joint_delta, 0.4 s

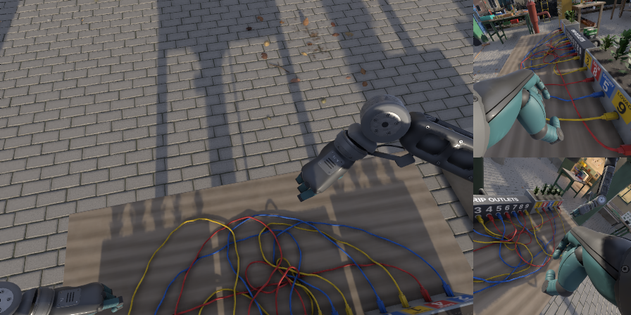R joints 42 73 -51 126 109 -77 -71, 331 -221 254, 1 0 -100, -42 91 0, 14, tips 17 26 106, 17 67 108, 6 44 75, -10 40 66. L joints 42 102 -94 127 122 -47 -78, 150 332 119, -40 -8 -91, -20 98 0, 25, tips 16 -19 107, 16 -75 108, 6 -43 74, -10 -40 66. Torso joints 453. Base. Camera 218 -11 793, 39 -8 -92, -19 -98 0

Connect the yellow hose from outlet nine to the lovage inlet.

R500500500500500500500501t500500500i500500500m500500500r500500500 L523501545504509455544501t500500500i500500500m500500500r500500500 B500500500
